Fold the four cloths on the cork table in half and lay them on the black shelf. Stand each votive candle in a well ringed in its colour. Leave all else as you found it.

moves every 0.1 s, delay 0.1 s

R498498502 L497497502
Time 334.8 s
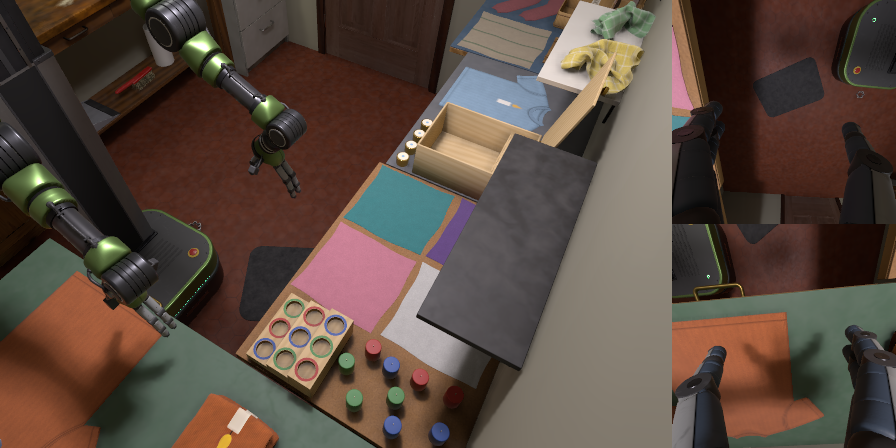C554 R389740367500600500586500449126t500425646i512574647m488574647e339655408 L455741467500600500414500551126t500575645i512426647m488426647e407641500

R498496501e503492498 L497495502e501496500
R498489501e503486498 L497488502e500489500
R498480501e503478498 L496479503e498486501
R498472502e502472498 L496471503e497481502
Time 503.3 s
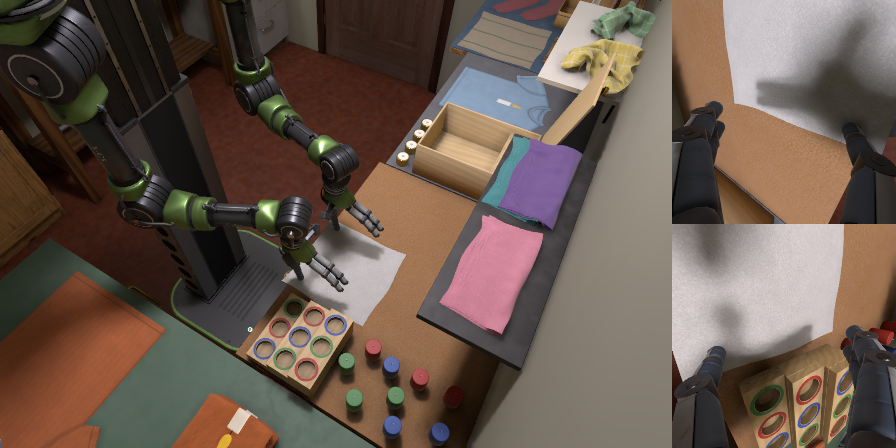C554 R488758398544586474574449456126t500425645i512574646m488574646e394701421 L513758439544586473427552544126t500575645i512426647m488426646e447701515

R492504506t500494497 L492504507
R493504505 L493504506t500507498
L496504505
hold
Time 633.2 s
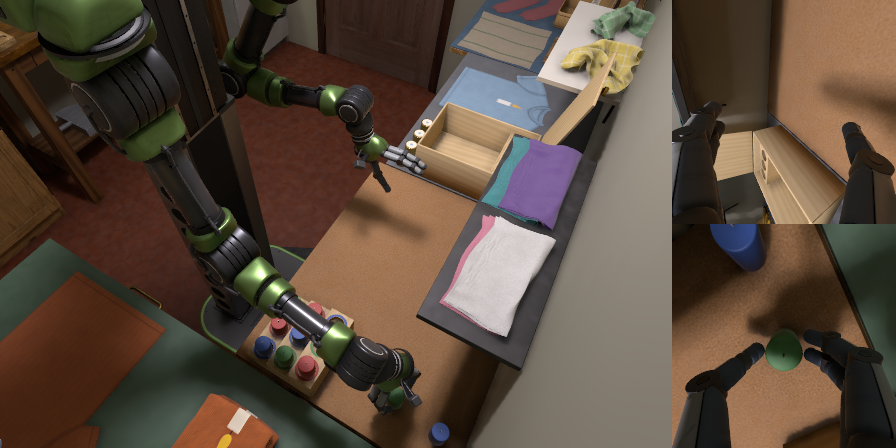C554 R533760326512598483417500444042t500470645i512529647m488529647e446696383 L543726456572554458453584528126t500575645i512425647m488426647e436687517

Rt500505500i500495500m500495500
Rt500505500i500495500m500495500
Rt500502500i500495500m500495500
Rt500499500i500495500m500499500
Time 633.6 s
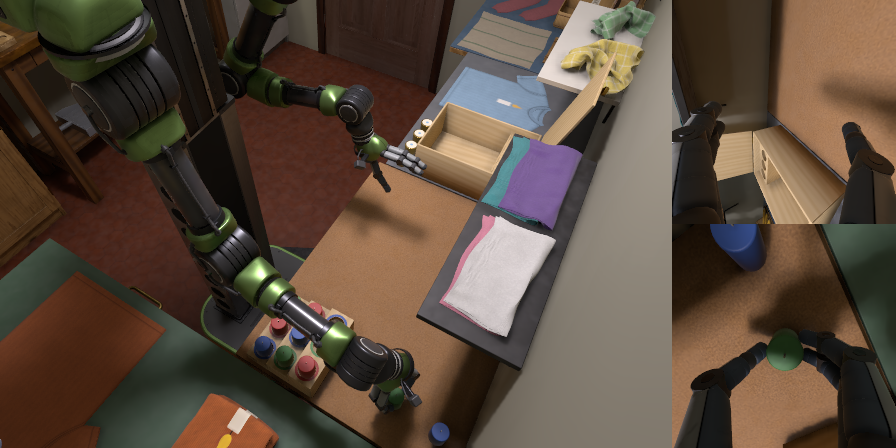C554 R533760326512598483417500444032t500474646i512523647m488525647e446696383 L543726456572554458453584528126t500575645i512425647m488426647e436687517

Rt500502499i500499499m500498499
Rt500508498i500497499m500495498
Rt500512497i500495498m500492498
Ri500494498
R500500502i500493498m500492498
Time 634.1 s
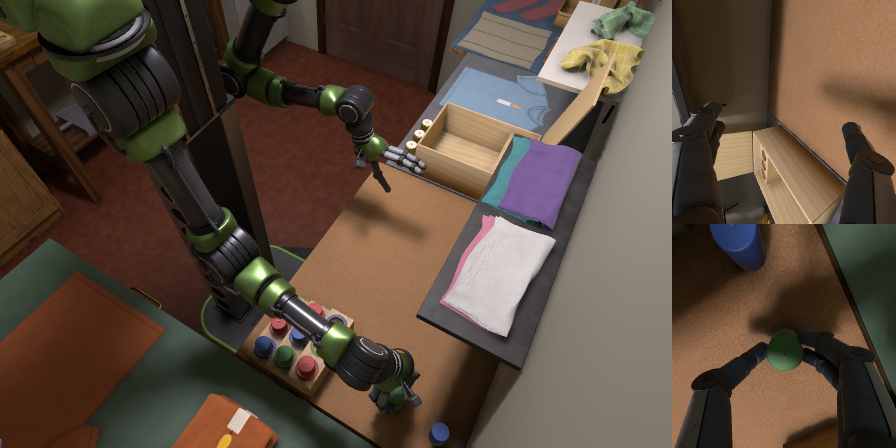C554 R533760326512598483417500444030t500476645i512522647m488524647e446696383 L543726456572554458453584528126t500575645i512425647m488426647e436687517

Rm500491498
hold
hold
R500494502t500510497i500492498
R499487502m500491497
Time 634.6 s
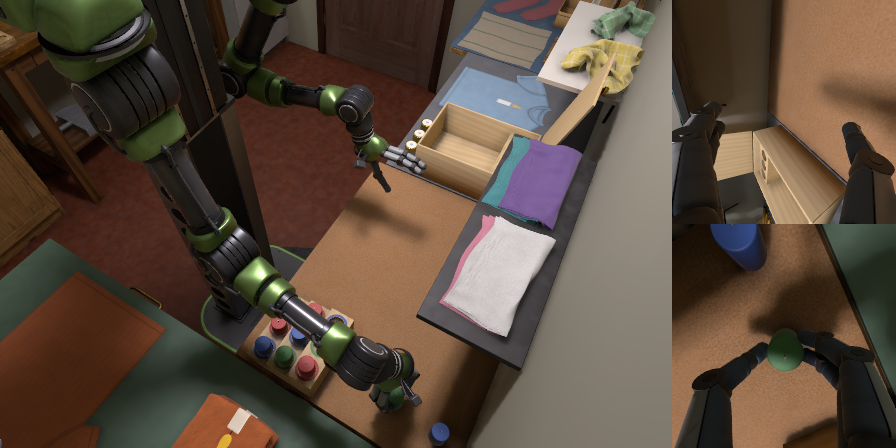C554 R533760326512598483417500444030t500476645i512522646m488524647e446696383 L543726456572554458453584528126t500575645i512425647m488426647e436687517

R495478505m500490497
R488471509
R480468515500502500500
R473468519500505500500
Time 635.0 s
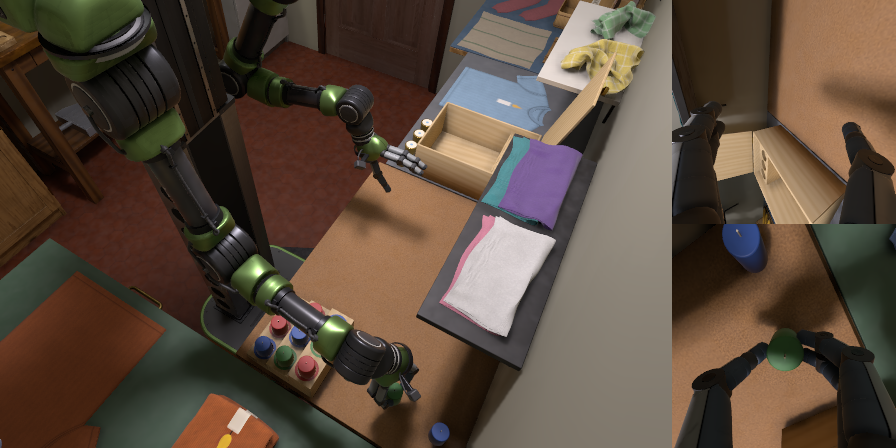C554 R531753327512598483417500444030t500476645i512522646m488524647e445697384 L543726456572554458453584528126t500575645i512425647m488426647e436687517

R467471523500507500500
R464474526500508501500
R462476527500509501500
R462478527500510501500
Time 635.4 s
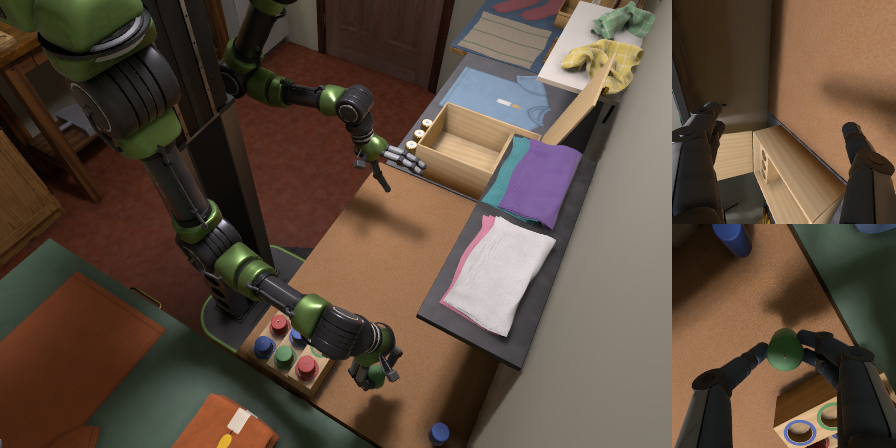C554 R520744334511598482413501450030t500476645i512522646m488524647e435699391 L543726456572554458453584527126t500575645i512425647m488426647e436687517

R461482527500510500500
R460485528500510500500
R459490529500509500500
R459494529500508501500
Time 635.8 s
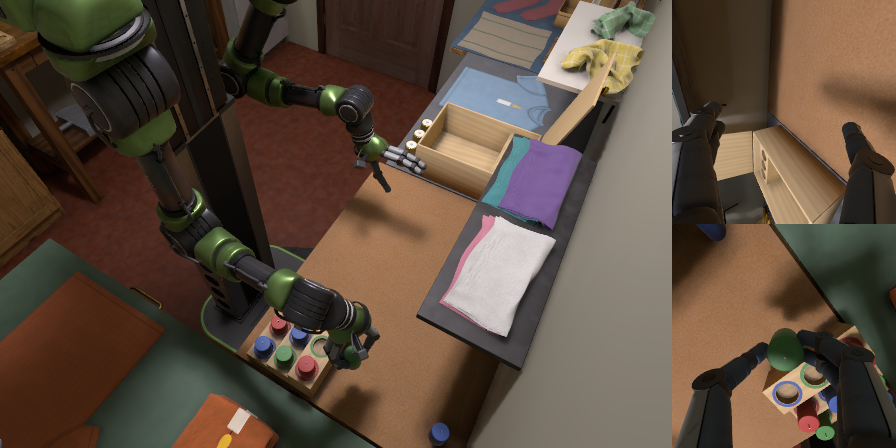C554 R507738342509598481408501460030t500476645i512522646m488524647e424701401 L543726456572554458453584528126t500575645i512425647m488426647e436687517

R461500528500506501500
R465505525500504501500
R475512518
R486515511
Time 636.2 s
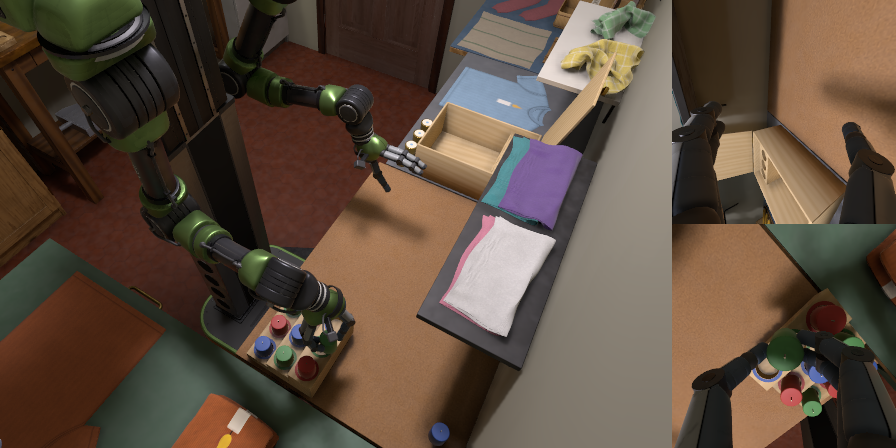C554 R494737350508598481406501466030t500476645i512522646m488524647e411699411 L543726456572554458453584527126t500575645i512425647m488426647e436687517

R494512505
hold
hold
R501502502500501500500
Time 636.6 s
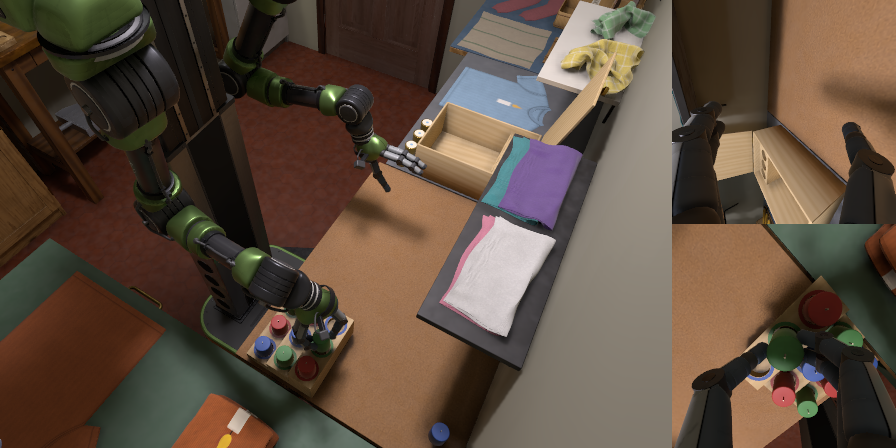C554 R491741352507598481406500466030t500476645i512522646m488524647e407698414 L543726456572554458453584527126t500575645i512425647m488426647e436687517

hold
hold
hold
R501502502
R502504501
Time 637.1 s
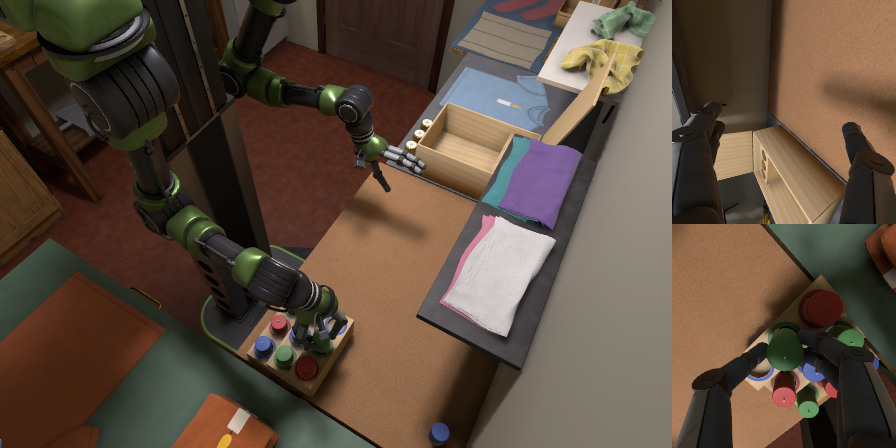C554 R491741352507598481406501467030t500476645i512522646m488524647e407698415 L543726456572554458453584527126t500575645i512425647m488426647e436687517

R502506501
R502507501
R501508502
R501508502
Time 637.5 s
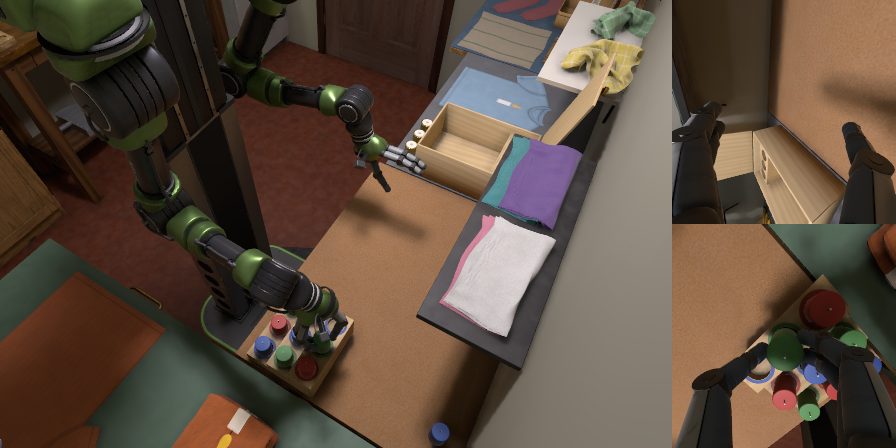C554 R492742352507598481406500467030t500476645i512522646m488524647e407698414 L543726456572554458453584527126t500575645i512425647m488426647e436687517

R500508502
R501508502
R501508502
R501508502
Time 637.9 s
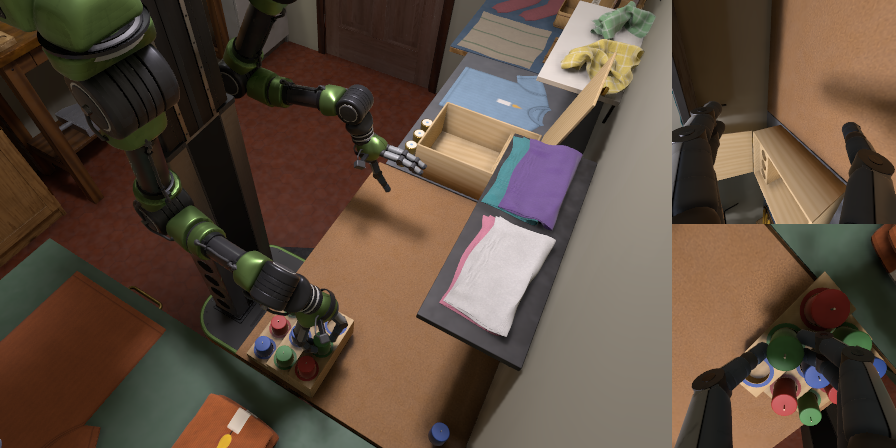C554 R492745352507598481406500467030t500476645i512522646m488524647e407698415 L543726456572554458453584527126t500575645i512425647m488426647e436687517

R501507502
hold
hold
R501500502500500500500
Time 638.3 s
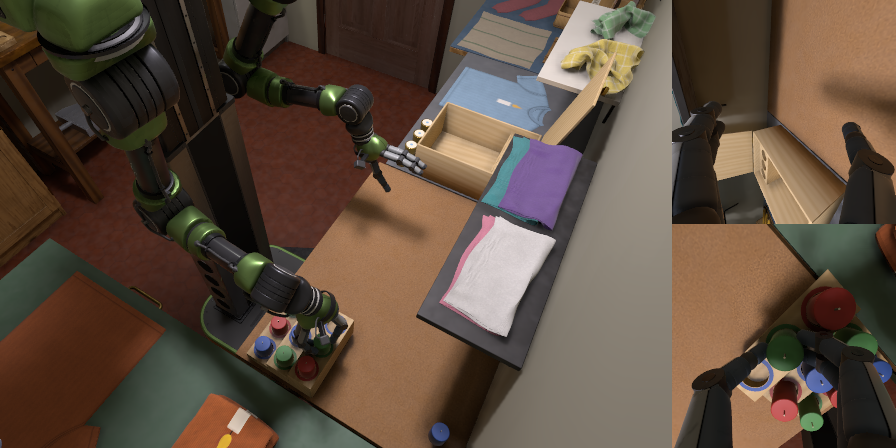C554 R492747352507598481406501467030t500476645i512522646m488524647e406698415 L543726456572554458453584527126t500575645i512425647m488426647e436687517

hold
hold
hold
hold
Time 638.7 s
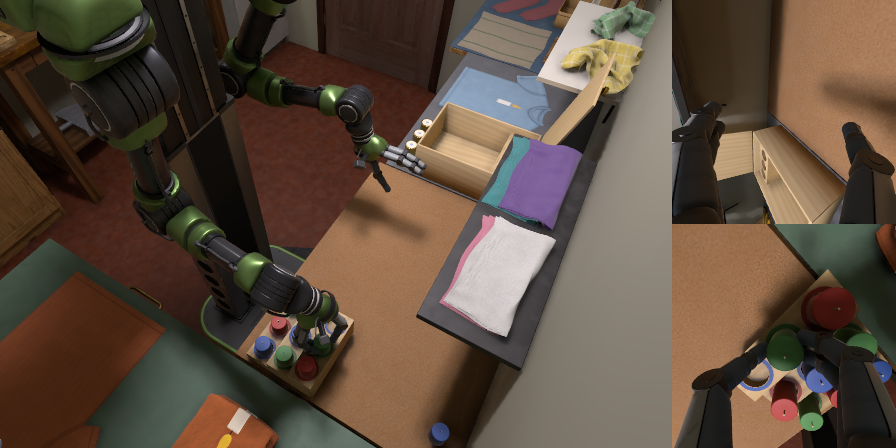C554 R492746352507598481406501467030t500476645i512522646m488524647e406698415 L543726456572554458453584528126t500575645i512425647m488426647e436687517

hold
Rt500509497i500493498m500492498
Rt500504499i500497499m500497499
Rt500499500i500501500m500501500
Rt500498500i500502500m500502500
Rt500497500i500503500m500503500
Rt500496500i500504500m500504500
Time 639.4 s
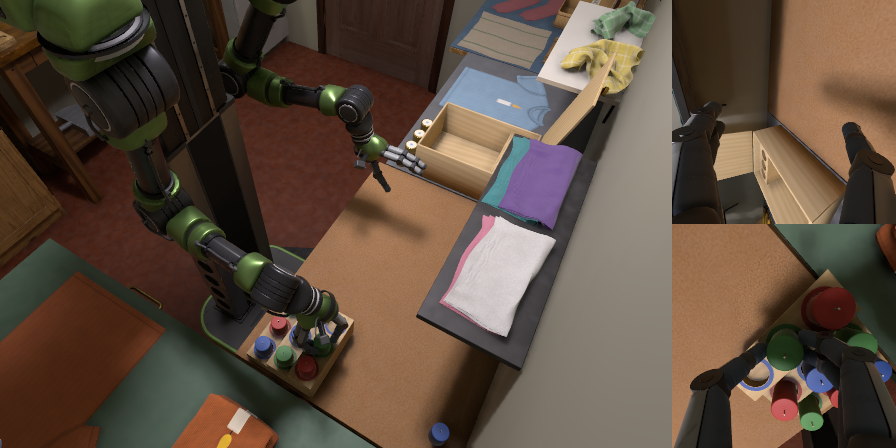C554 R492746352508598481406501467034t500474645i512524647m488526647e406698415 L543726456572554458453584527126t500575645i512425647m488426647e436687517

hold
Rt500498500i500503500m500502500
Ri500502500
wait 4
R501501502
hold
hold
R501497502
R501491502
R502481501
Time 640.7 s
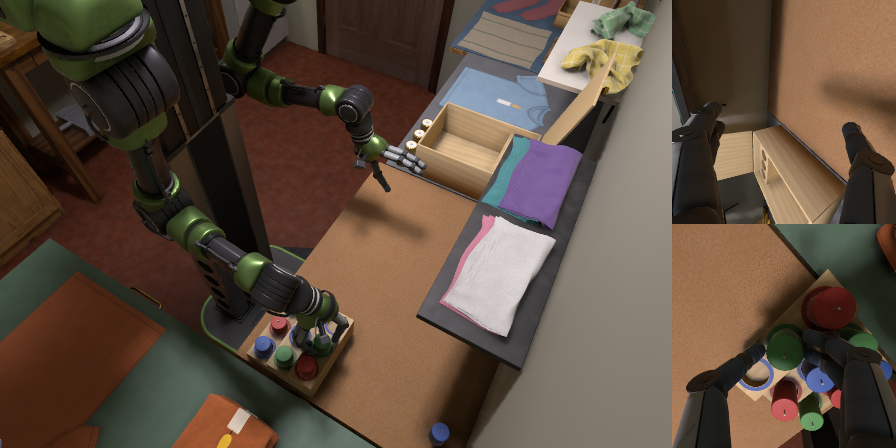C554 R492746352508598481406501467041t500471645i512528647m488529647e406698415 L543726456572554458453584527126t500575645i512425647m488426647e436687517

R504475500499499501500
R512476494498497500500
R520481487496494499500
R530489478495492498500
